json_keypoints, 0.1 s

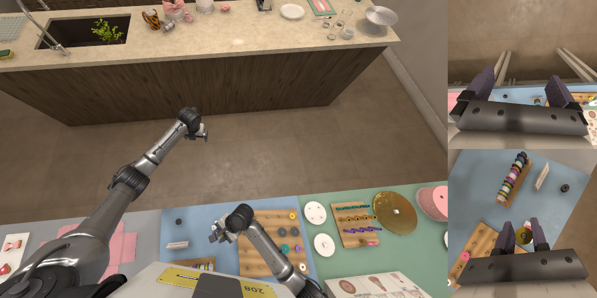R 113 11 238, -51 43 -75, 64 77 0, 31. L 542 202 272, 0 0 -100, 0 -100 0, 94. Base. Camera 215 8 1003, 36 5 -93, 15 -99 0
{"right": {"points": [174.1, -39.6, 327.5, 96.5, -8.2, 237.9, 129.0, 31.0, 237.9]}, "left": {"points": [542.4, 201.9, 392.5, 542.4, 144.9, 272.5, 542.3, 258.9, 272.5]}, "base": [0.0, 0.0, 0.000]}

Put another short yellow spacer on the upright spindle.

{"right": {"points": [180.3, -44.9, 317.5, 100.2, -8.8, 232.4, 130.5, 27.6, 232.5]}, "left": {"points": [542.5, 201.9, 392.6, 542.6, 144.9, 272.6, 542.5, 258.9, 272.6]}, "base": [-0.1, 0.2, 0.000]}
